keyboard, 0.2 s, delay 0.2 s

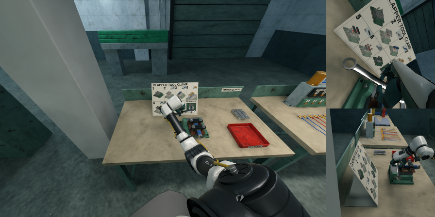R 131 569 613, 37 93 1, 3 -2 100, 6, tips 17 31 108, 18 60 108, 6 45 63, -10 42 57, -22 42 52. Base. Camera 1568, 0 65 76, 100 0 0

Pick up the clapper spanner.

> a6 f23 w4 q1 l1 x6
